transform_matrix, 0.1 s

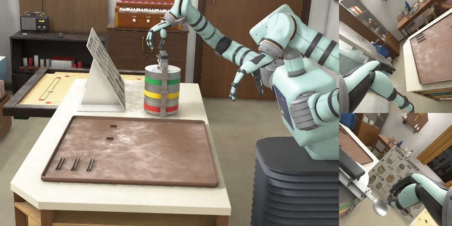R 636 -314 234, 5 11 -99, 99 12 7, 12, tips 13 27 104, 20 51 105, 5 53 105. L 386 430 268, 0 0 -100, -87 -50 0, 81, tips 13 10 103, 18 -89 104, 3 -90 105. Base. Camera 637 1691 640, -3 -94 -33, -100 2 5
right matrix: -0.129 0.990 0.052 0.636 0.986 0.123 0.112 -0.314 0.104 0.065 -0.992 0.234; gripper: 0.012; thumb: 0.013 0.027 0.104; index: 0.020 0.051 0.105; middle: 0.005 0.053 0.105
left matrix: 0.501 -0.865 0.002 0.386 -0.865 -0.501 0.003 0.430 -0.002 -0.004 -1.000 0.268; gripper: 0.081; thumb: 0.013 0.010 0.103; index: 0.018 -0.089 0.104; middle: 0.003 -0.090 0.105
base: 0.000 0.000 0.000

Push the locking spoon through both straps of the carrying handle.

right matrix: -0.157 0.986 0.059 0.634 0.964 0.140 0.227 -0.320 0.216 0.093 -0.972 0.233; gripper: 0.010; thumb: 0.013 0.031 0.103; index: 0.020 0.048 0.105; middle: 0.005 0.051 0.105
left matrix: 0.501 -0.865 0.002 0.386 -0.865 -0.501 0.005 0.429 -0.003 -0.004 -1.000 0.268
